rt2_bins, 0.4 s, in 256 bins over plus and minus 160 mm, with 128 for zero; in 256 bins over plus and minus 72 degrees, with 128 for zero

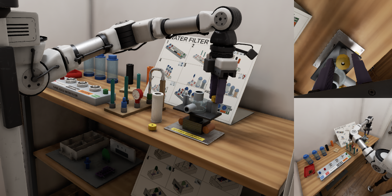R 610 -415 126, 0 0 -100, -64 -77 0, 34. Base. Camera -127 -758 365, 73 61 -31, 65 -76 5

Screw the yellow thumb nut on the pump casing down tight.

0 128 128 128 128 128 212 175 128 128 128
